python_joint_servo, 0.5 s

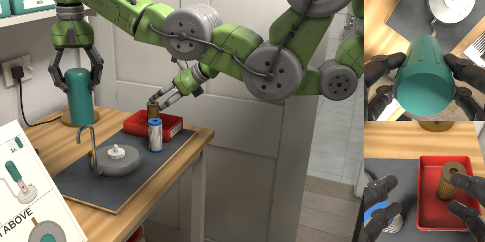R joints -18 -38 54 91 3 -68 126, 544 -104 157, 78 2 -63, 4 -100 2, 57, tips 18 -37 147, 18 36 146, -18 36 147, -18 -36 147. L joints 2 21 75 21 110 159 146, 593 212 297, 0 0 -100, -79 -61 0, 38, tips 18 27 146, 18 -27 146, -18 -28 146, -18 28 146. Torso joints 843. Base. Camera 0 884 592, 39 -82 -41, -90 -44 1
right.servo_j([-0.317, -0.656, 0.934, 1.580, 0.058, -1.180, 2.202])
right.gripper.move(0.057)
right.move_thumb(0.018, -0.037, 0.147)
right.move_index(0.018, 0.036, 0.146)
right.move_middle(-0.018, 0.036, 0.147)
right.move_ring(-0.018, -0.036, 0.147)
left.servo_j([0.028, 0.358, 1.310, 0.372, 1.918, 2.784, 2.546])
left.gripper.move(0.038)
left.move_thumb(0.018, 0.027, 0.146)
left.move_index(0.018, -0.027, 0.146)
left.move_middle(-0.018, -0.028, 0.146)
left.move_ring(-0.018, 0.028, 0.146)
torso.move(0.843)
base.move(0.000, 0.000, 0.000)

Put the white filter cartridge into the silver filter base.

right.servo_j([-0.479, -0.752, 0.887, 1.668, -0.024, -1.059, 2.228])
right.move_index(0.018, 0.037, 0.146)
right.move_middle(-0.018, 0.037, 0.147)
left.servo_j([0.028, 0.361, 1.306, 0.373, 1.919, 2.782, 2.547])
left.gripper.move(0.023)
left.move_thumb(0.017, -0.003, 0.134)
left.move_index(0.021, 0.016, 0.124)
left.move_middle(-0.015, 0.016, 0.123)
left.move_ring(-0.015, -0.015, 0.124)
